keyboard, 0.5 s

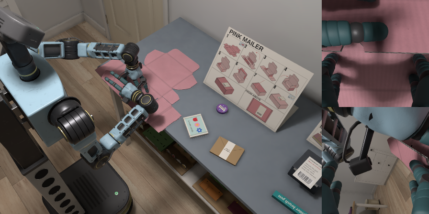R -247 1082 957, -70 18 69, 34 93 11, 111, tips 19 -66 131, 19 61 133, -19 66 131, -19 -66 131. L -171 1165 1021, 1 100 1, -66 0 75, 112, tips 19 66 132, 19 -65 131, -19 -66 131, -19 66 131. Base. Camera 1981, -3 80 60, 100 4 0

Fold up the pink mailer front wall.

R> d26 r56 s26 k1 e1 x29 thumb 0 19 -1 index 0 -32 7 middle 0 -18 -1 ring 0 18 0 L> x12 index 0 -2 -1
